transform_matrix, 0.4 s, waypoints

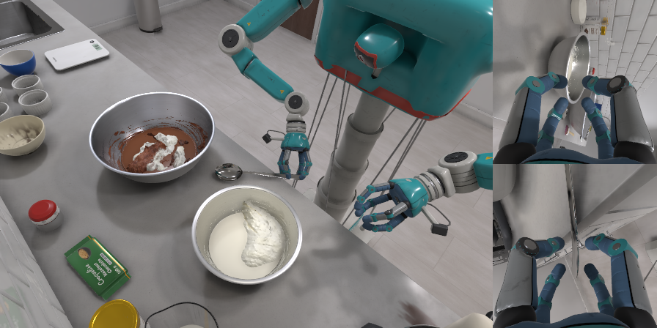R 368 -19 902, 55 53 -64, -80 12 -59, 40, tips 0 -26 123, 26 0 124, 0 27 123, -27 0 123. L 461 221 1063, 83 -42 -37, 55 51 66, 29, tips 0 21 123, 21 0 123, 0 -21 123, -21 0 123. Camera 901 286 1614, -48 -45 -75, -72 69 4
right matrix: 0.237 -0.800 0.552 0.368 -0.840 0.116 0.530 -0.019 -0.488 -0.589 -0.644 0.902; gripper: 0.040; thumb: 0.000 -0.026 0.123; index: 0.026 0.000 0.124; middle: 0.000 0.027 0.123; ring: -0.027 0.000 0.123
left matrix: 0.082 0.554 0.829 0.461 0.752 0.511 -0.416 0.221 -0.654 0.658 -0.375 1.063; gripper: 0.029; thumb: 0.000 0.021 0.123; index: 0.021 0.000 0.123; middle: 0.000 -0.021 0.123; ring: -0.021 0.000 0.123

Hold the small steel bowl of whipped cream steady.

right matrix: 0.237 -0.799 0.552 0.368 -0.840 0.116 0.530 -0.020 -0.488 -0.590 -0.644 0.902; gripper: 0.026; thumb: 0.000 -0.019 0.123; index: 0.017 0.000 0.123; middle: 0.000 0.019 0.123; ring: -0.019 0.000 0.123
left gripper: 0.030; thumb: 0.000 0.021 0.124; index: 0.022 0.000 0.124; middle: 0.000 -0.022 0.124; ring: -0.022 0.000 0.124
